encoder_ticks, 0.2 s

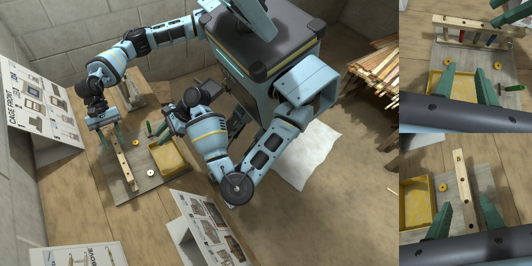R joints 101 22 -76 68 -74 67 -50, 606 -19 158, 0 65 -76, 100 0 -1, 45. L joints 84 22 -71 130 -155 108 76, 458 46 170, 70 -8 -71, -12 -99 -1, 32. Torso joints 442. Base. Camera 582 553 886, -29 -51 -81, -88 48 1
3195,2295,1181,2823,1211,2810,1478,45,2998,2302,1236,3532,283,3275,2916,32,442,0,0,2048

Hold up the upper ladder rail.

3194,2295,1180,2823,1210,2809,1477,45,3001,2304,1231,3534,285,3274,2934,32,442,0,0,2048
